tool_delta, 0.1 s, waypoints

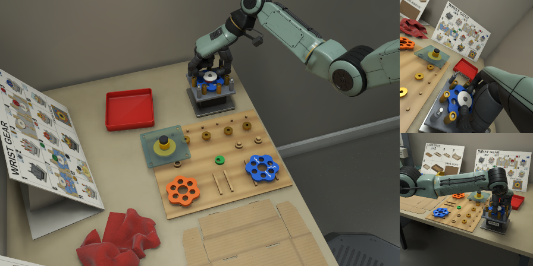R 15 862 940, -5 100 -6, -99 -6 -14, 20, tips 22 28 129, 23 83 131, 8 53 81, -14 50 72. Base. Camera 1786, -1 77 63, 100 2 0

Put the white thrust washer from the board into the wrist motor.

R500500500500500499497t500501499i500499499m500500500r500500500 B500500500
